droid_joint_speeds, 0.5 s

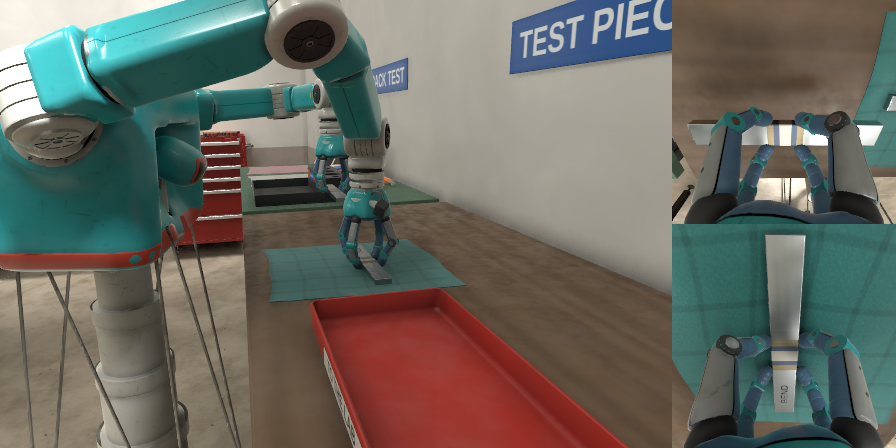R joints 108 30 -111 92 -68 57 109, 453 -67 14, -1 0 -100, -79 61 0, 43, tips 0 -27 123, 29 0 123, 0 29 123, -27 0 123. L joints 80 60 -67 115 -86 91 33, 415 208 94, 0 0 -100, 78 -62 0, 37, tips 0 25 122, 26 0 122, 0 -25 122, -26 0 122. Torso joints 410. Base. Camera 346 -861 267, 6 97 -23, 100 -7 -3

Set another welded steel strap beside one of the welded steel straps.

[0.00, 0.00, 0.00, 0.00, 0.00, 0.00, 0.00, 0.50, 0.000, -0.021, 0.000, 0.016, 0.000, 0.001, 0.000, 0.017, 0.001, -0.019, 0.000, 0.001, 0.00, 0.00, 0.00, 0.00, 0.00, 0.00, 0.00, 0.82, 0.000, 0.000, 0.000, 0.000, 0.000, 0.000, 0.000, 0.000, 0.000, 0.000, 0.000, 0.000, 0.000, 0.000, 0.000, 0.000]
